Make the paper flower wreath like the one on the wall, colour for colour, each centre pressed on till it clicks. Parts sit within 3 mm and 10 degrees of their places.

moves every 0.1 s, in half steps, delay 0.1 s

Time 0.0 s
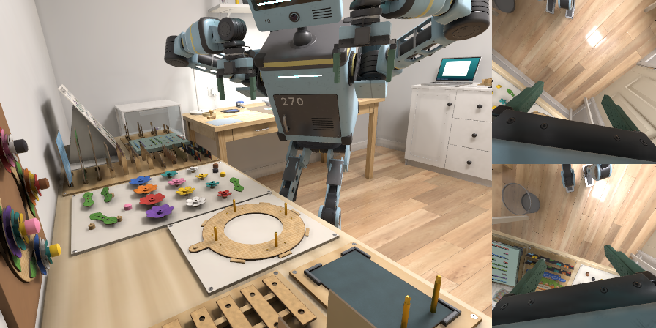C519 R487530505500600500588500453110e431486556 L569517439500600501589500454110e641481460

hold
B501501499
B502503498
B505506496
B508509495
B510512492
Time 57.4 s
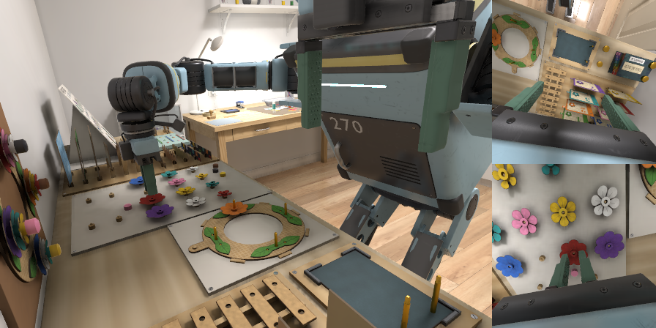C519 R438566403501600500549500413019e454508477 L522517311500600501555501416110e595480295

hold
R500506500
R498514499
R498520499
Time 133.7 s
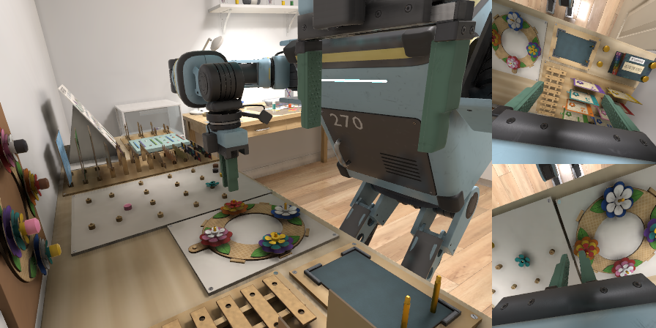C519 R482563396500600500544500410019e455506464 L522517311500600501555501416110e595479294

R453502594500494500500e501500609
R458508585500496500500
R465514571503496499500
R474516548
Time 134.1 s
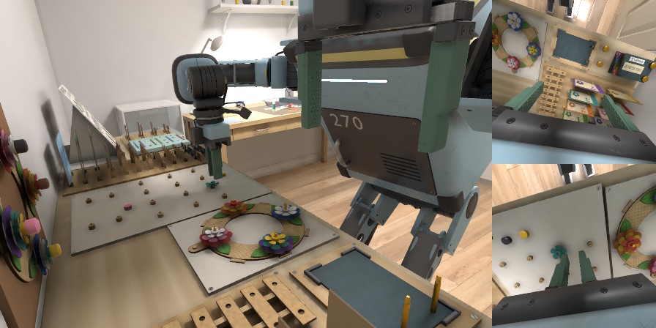C519 R473564415500600499548499412019e455506487 L522517312500600501555501416110e595479294

R485516529
R494510513
hold
hold
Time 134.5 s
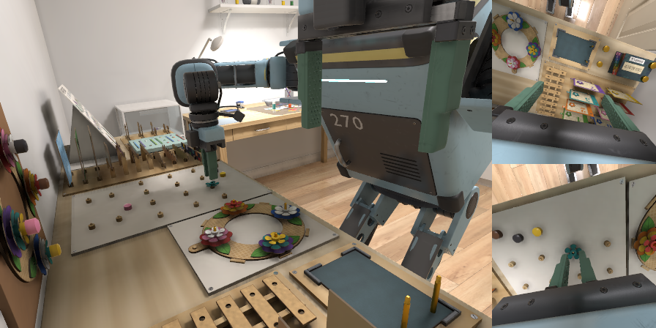C519 R470566421500600500548500412019e456508495 L522517311500600501555501416110e595479294

hold
R500508500
R499516502
R499520502
R499520502
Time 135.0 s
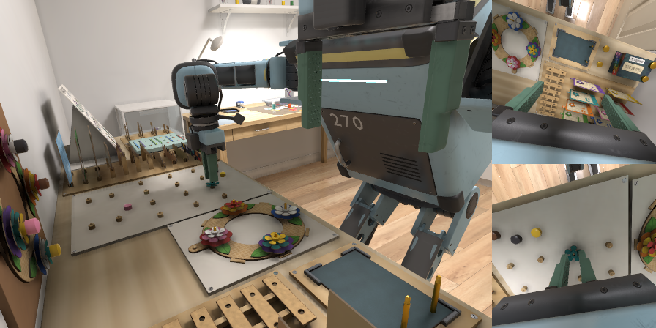C519 R470569421500600501548500412019e456509496 L522517311500600501555501416110e595479294

R500514500
R500508500
hold
R500502500500500500497
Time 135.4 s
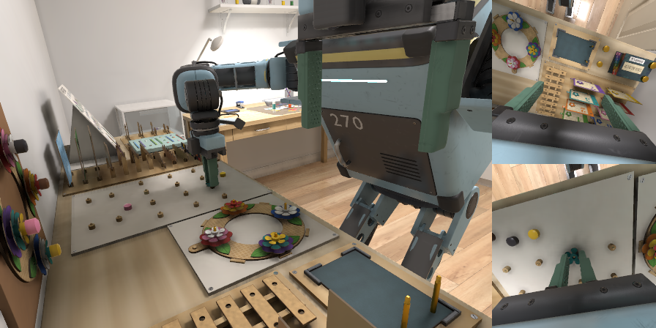C519 R470571421500600500548500412019e456510496 L522517311500600501555501416110e595479295

hold
hold
R500502500500500500497
hold
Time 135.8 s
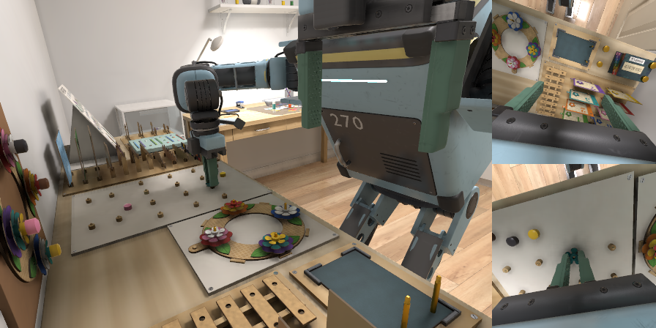C519 R470571421500600500548500412014e456510496 L522517311500600501555501416110e595479295

R500502500500500500497
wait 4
R500474500
R503450497
R512454487500498500500
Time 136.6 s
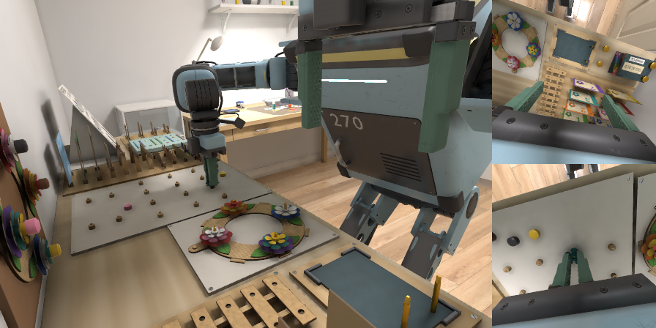C519 R470569421500600501548500412013e456510496 L522517311500600501555500416110e595479294

R526474472500496500500e493478468
R544488453500494500500
R562494438500494500500
R571498430500492500500
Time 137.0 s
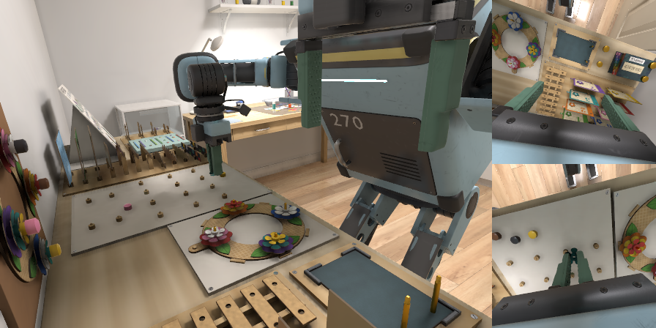C519 R476562415500600500550500414013e455505489 L522517311500600501555500416110e595479295

R572498426500490500500
R572500426500490500500
R571500428498490499500e513492401
R571500428498490499500
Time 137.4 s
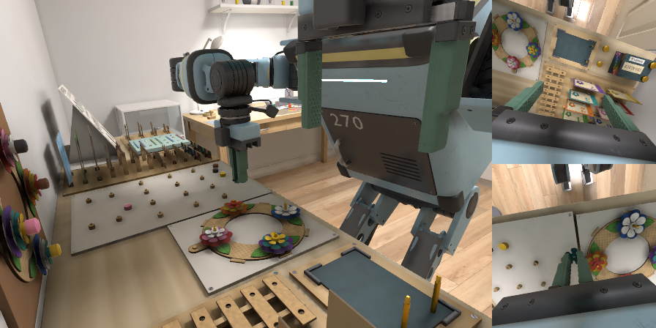C519 R491562400500600501556501417013e455505467 L522517311500600501555500416110e595479295

R569500430500490500500
R564504437500492500500
R556508444
R537508462498498499500
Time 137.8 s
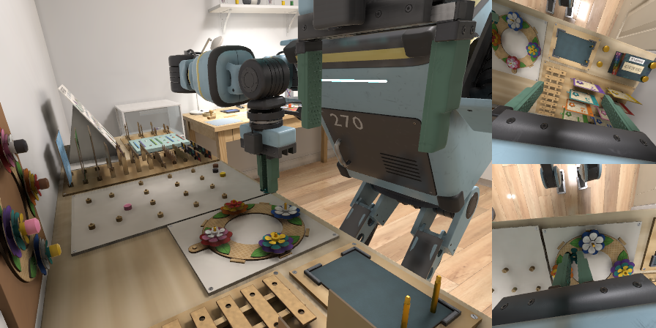C519 R505562385500600501562501421013e460505446 L522517311500600501555500416110e595479295

R522506476
R509504490
R503502497
hold
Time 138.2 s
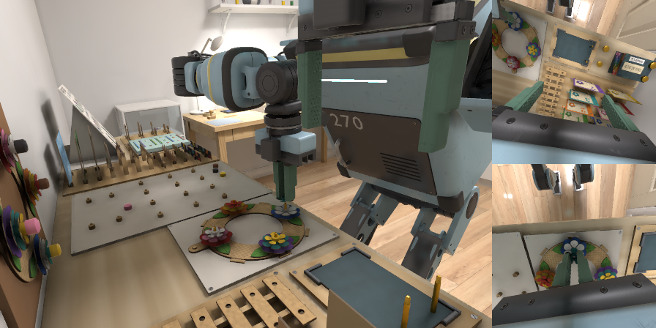C519 R511563379500600500562500422013e464506438 L522517311500600501555500416110e595479295

hold
R499502502
R499506502
R499512502
R500516500
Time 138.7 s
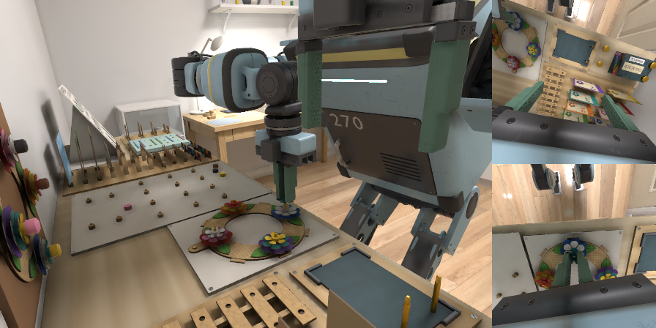C519 R511564379500600500562500422013e463506438 L522517311500600501555501416110e595479294

R500518500
R500518500
R500512500
hold
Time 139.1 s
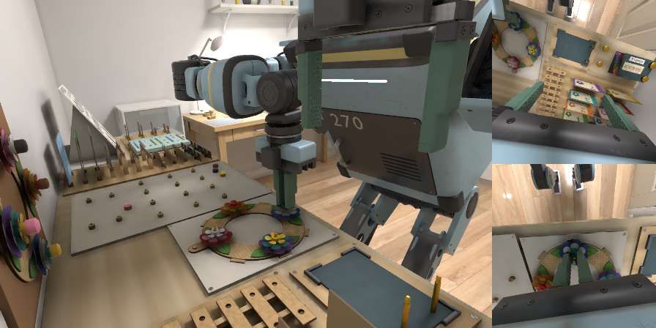C519 R511568379500600500562500422013e463508438 L522517311500600501555501416110e595479294

hold
R500500500500500500506
hold
hold
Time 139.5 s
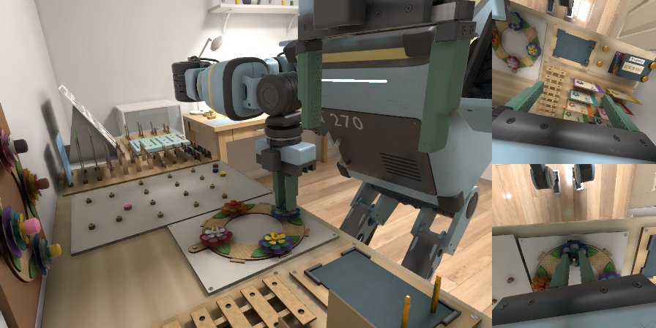C519 R511568379500600500562500422019e463509438 L522517311500600501555501416110e595479294

hold
R500496500
R500478500
R497462503500500500508
R490470518
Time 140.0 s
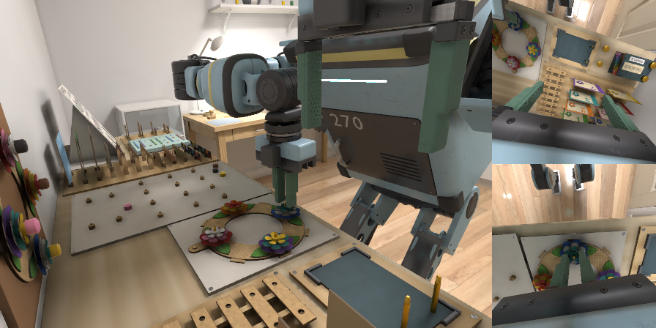C519 R511565379500600500562500422020e463508438 L522517311500600501555501416110e595479294

R479490539500502500500
R465498564500504500500e472490569
R455500582500506500500
R452500592502506501500
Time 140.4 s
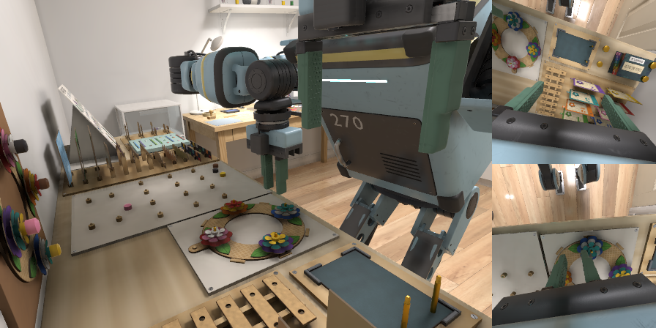C519 R505562389500600499561500421027e460505447 L522517311500600501555501416110e595479294

R452502592502506501500
R449500593500506500500
R449500593501506498500
R452500592503506499500e502498620
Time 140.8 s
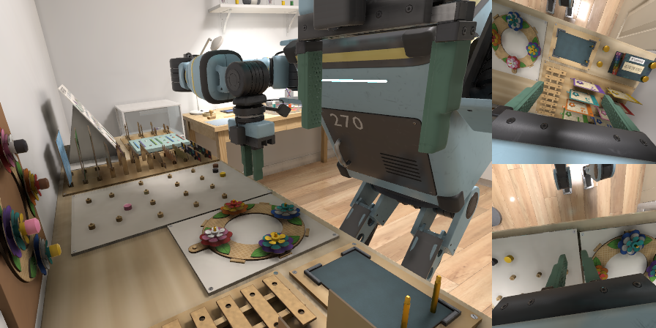C519 R495563409500600499557499418027e454505471 L522517311500600501555501416110e595479294

R452500592502506501500e512498619
R450500591500506500500e524504621
R450500591500506500500e534504624
R450500591502506501500e543504616
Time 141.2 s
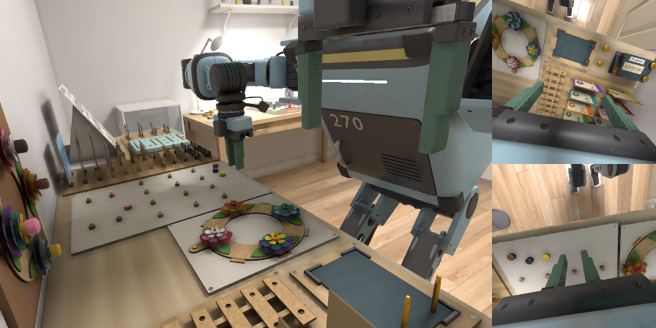C519 R485563429500600499553499415027e457506498 L522517311500600501555501416110e595479294

R450500591502506501500e552506613
R452502590500506500500e561510605
R454504584e563508593
R460514571502504501500
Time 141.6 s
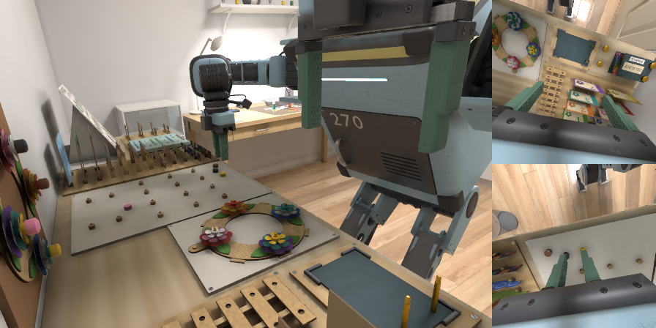C519 R474563449500600500550499413027e468507523 L522517311500600501555501416110e595478294

R470524554
R480526536
R489520522
R495512509
